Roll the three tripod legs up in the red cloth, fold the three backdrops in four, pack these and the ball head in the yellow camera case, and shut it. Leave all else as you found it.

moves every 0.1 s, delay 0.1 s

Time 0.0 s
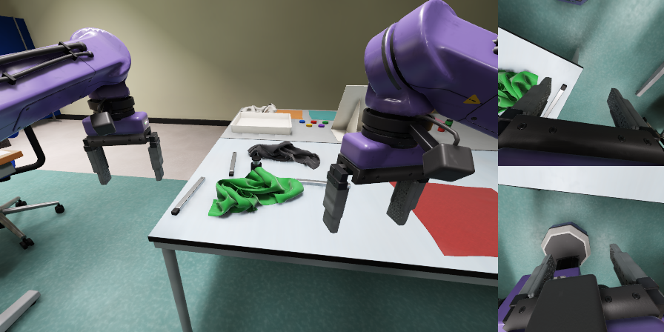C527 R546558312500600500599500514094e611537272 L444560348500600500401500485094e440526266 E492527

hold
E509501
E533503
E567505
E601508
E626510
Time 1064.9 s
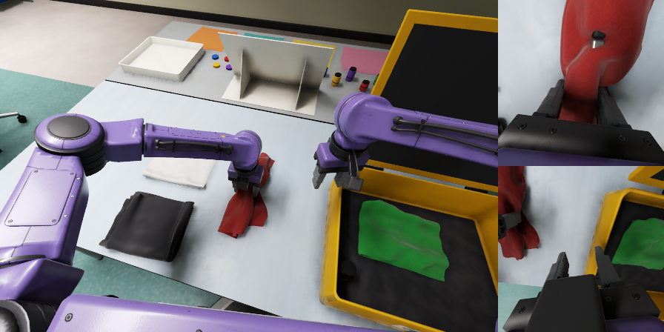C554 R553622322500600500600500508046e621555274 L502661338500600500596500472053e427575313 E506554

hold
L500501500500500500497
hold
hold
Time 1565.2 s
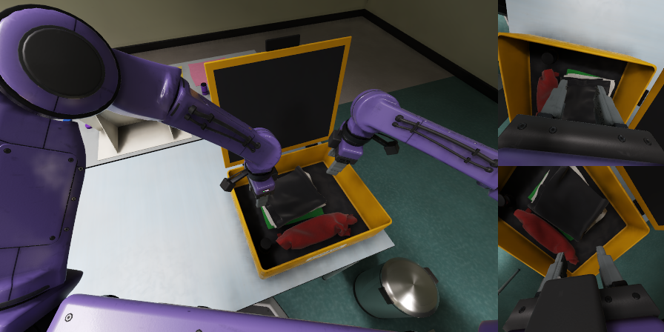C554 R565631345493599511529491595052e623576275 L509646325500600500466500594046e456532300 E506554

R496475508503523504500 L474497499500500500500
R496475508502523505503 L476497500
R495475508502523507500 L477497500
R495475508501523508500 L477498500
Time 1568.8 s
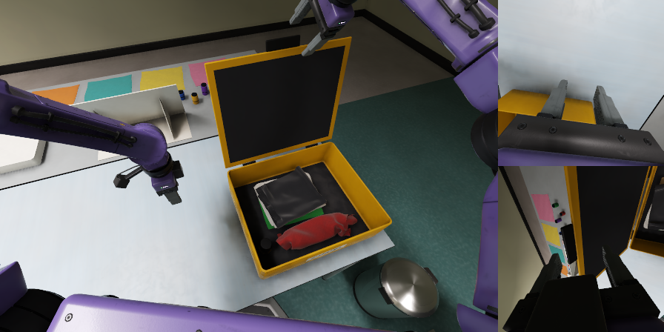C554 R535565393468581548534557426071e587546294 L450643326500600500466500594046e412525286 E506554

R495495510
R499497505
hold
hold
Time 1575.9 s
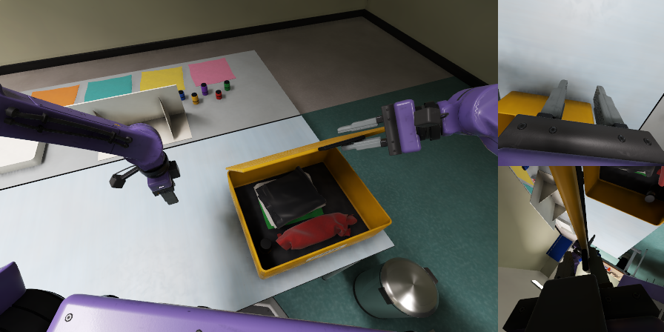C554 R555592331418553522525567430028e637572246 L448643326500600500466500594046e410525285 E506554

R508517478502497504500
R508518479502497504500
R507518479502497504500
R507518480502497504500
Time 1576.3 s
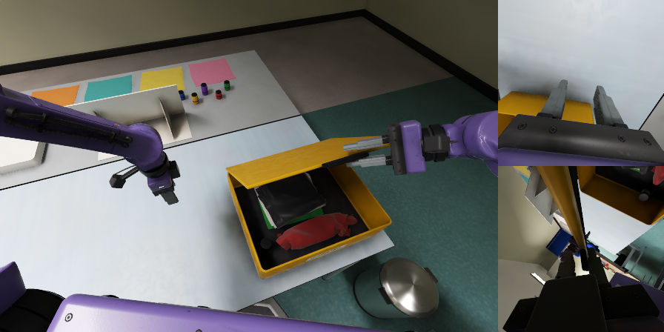C554 R557597324415549520524570432025e638574237 L448643326500600500466500594046e410525285 E506554

R506518481502497503500
R506517483502497503500
R504513487
R503509491
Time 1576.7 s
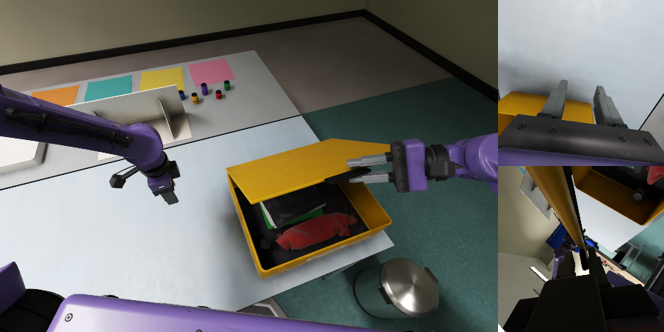C554 R559603318413545519523572435025e638574230 L448643326500600500466500594046e410525285 E506554

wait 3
R500500500
hold
hold
R501502499500500501500
R501504497501500501500
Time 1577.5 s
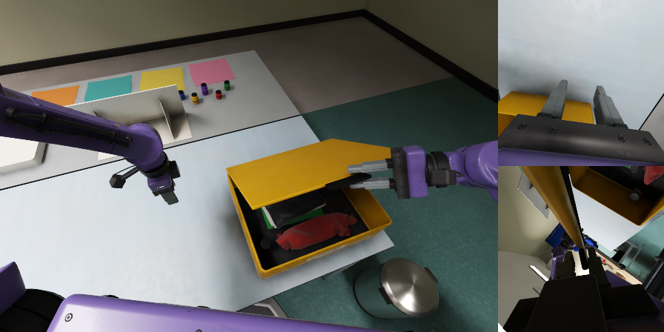C554 R560605316412544518523572435025e638574228 L448643326500600500466500594046e410525285 E506554

R502508493502500501500
R503512489504500501500
R504516485505500502500
R505519482506499502500
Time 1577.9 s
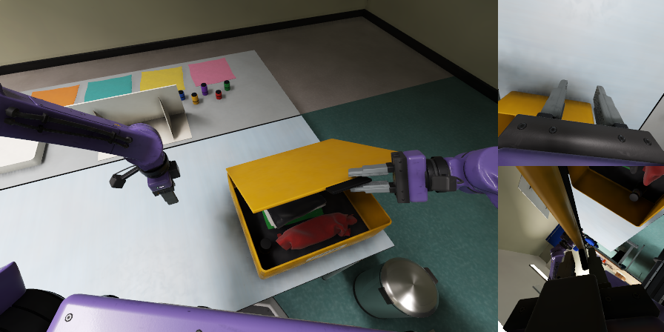C554 R560607314412543519522574436025e638574226 L448643326500600500466500594046e410525285 E506554

R505521481506499502500
R505522482506499502500
R505523483506500502500
R506523484506500502500
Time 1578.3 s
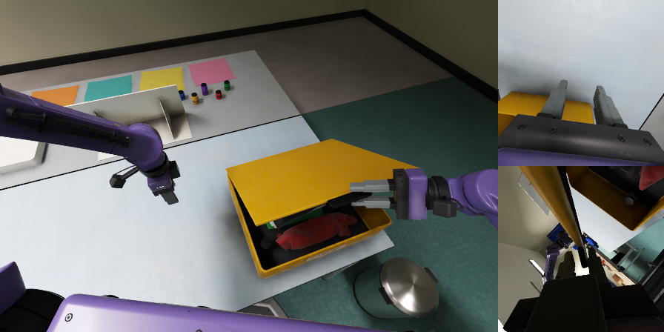C554 R562613309411539521521579442025e638574219 L448643326500600500466500594046e410525285 E506554

R506523484506500502500
R505524485506500502500
R505525485506500502500e499498492
R505526486505500502500e499497496 Le497502500
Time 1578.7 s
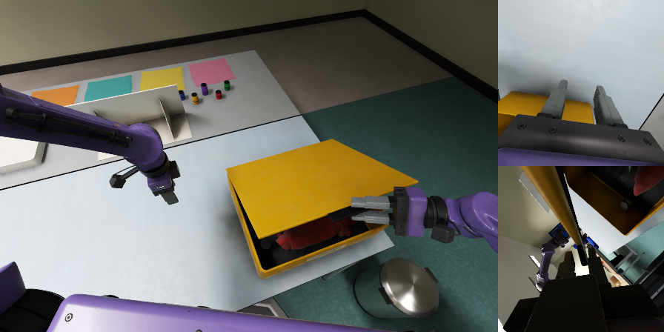C554 R564621304410535524518583447025e637574215 L448643326500600500466500594046e410525285 E506554

R505526487505500501500
R505526488505500501503
R505525489506500502500
R505526489506500502500
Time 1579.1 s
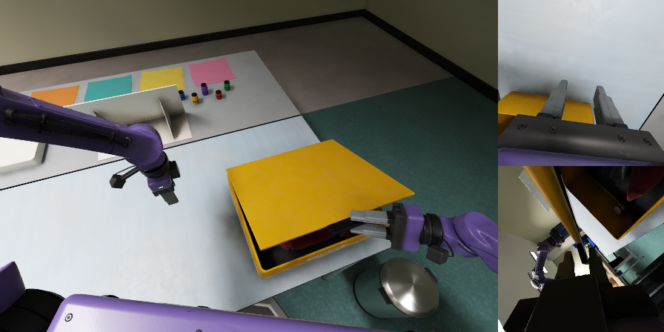C554 R566630299409532526517586452028e636573213 L448643326500600500466500594046e409526285 E506554

R504526489506500502500
R504526490506500502500
R503526491506500502500
R503525492506500502500
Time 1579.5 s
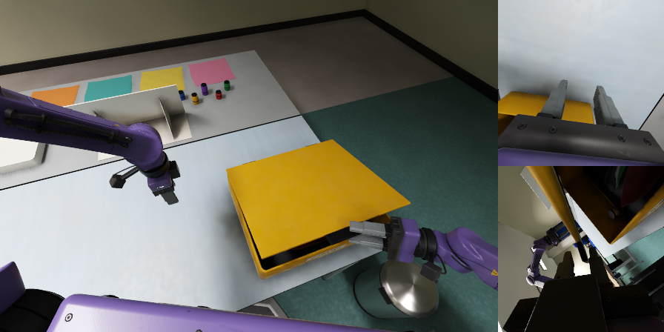C554 R567638296408528528514590459028e637574215 L448643326500600500466500594046e409526285 E506554

R503525492506500502500
R503524493506500502500
R503523494505500501500
R503521494505500501500
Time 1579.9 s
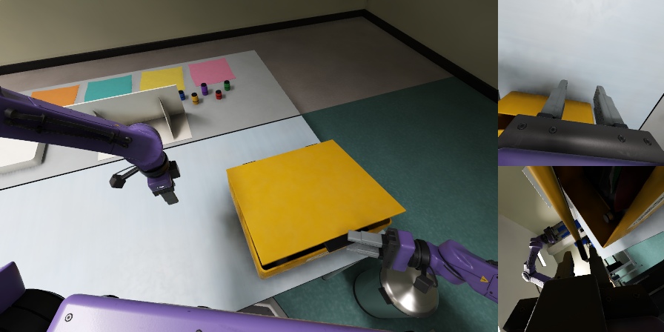C554 R568646294408524530512593464028e637576218 L448643326500600500466500594046e409526285 E506554

R502520495505500501500
R502519495504500501500
R501518496504500501500
R501516496504500501500
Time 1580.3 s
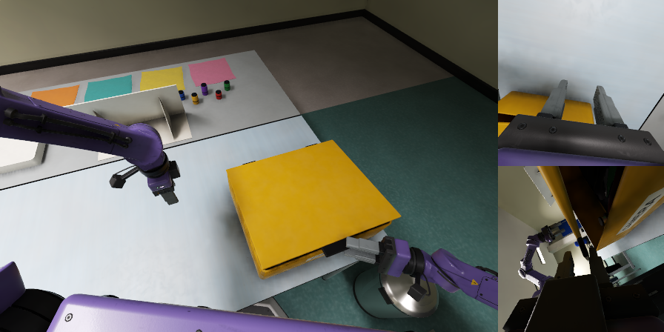C554 R569654292407520531511595470028e638579223 L448643326500600500466500594046e409526285 E506554

R501515497504500501500
R501512497503500501500
R501509498502500501500
R500506499502500501500
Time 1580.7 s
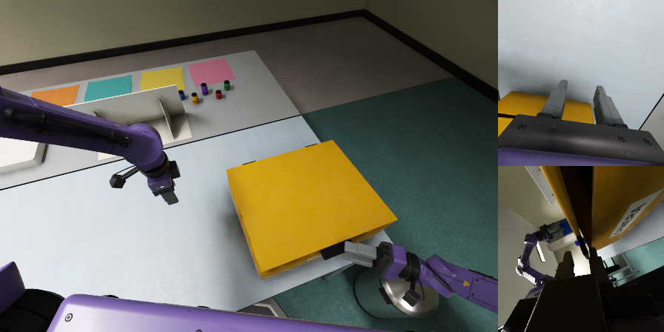C554 R569659291407518532509596474028e638580228 L448643326500600500466500594046e409526285 E506554

hold
hold
hold
hold
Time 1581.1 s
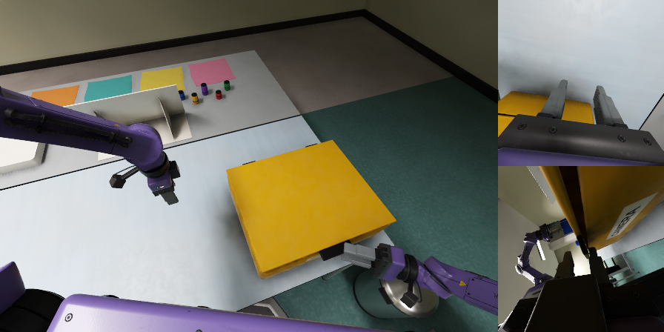C554 R569660290407516532509597476028e638581230 L448643326500600500466500594046e409526285 E506554

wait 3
R500500500
R500501500
R500503500
R500504500
R500504500
R500504500
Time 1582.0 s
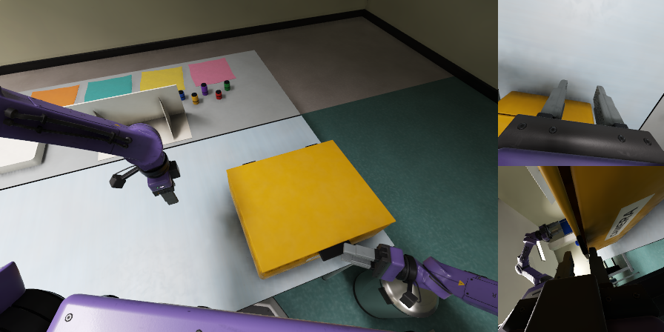C554 R569661290407516532509597476028e638582231 L448643326500600500466500594046e409526285 E506554

R500504500
R500504500
R500504500
R500504499
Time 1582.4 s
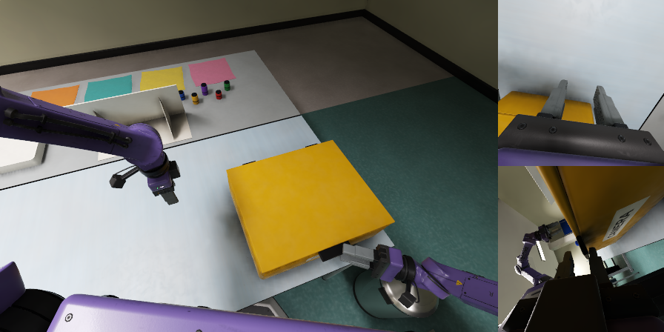C554 R569663291407516532508597476028e638582232 L448643326500600500466500594046e409526285 E506554

R500504499
R500504499
R500504500
R500505500
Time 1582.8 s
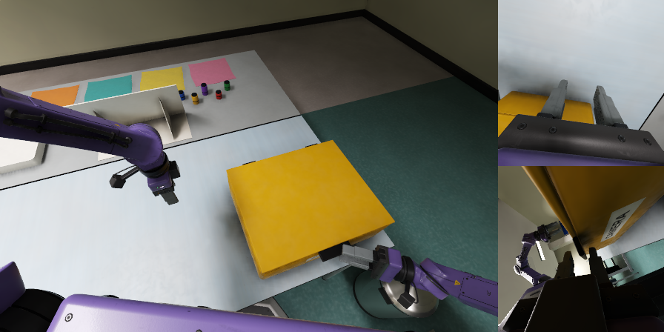C554 R569664290407516532508597476028e638583233 L448643326500600500466500594046e409526285 E506554

R500505500
R500505500
R500504500
R500504500
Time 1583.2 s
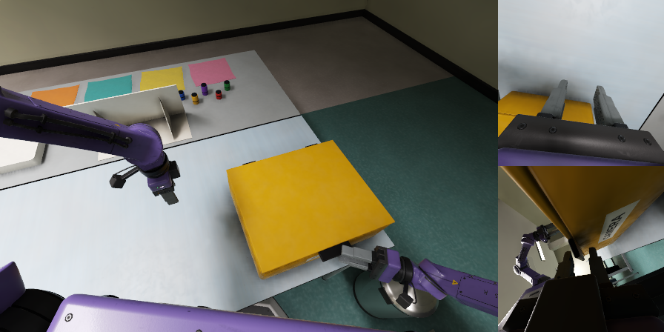C554 R569666290407516532508597476028e638584234 L448643326500600500466500594046e409526285 E506554

R500504500
R500504500
R500504500
R500505500
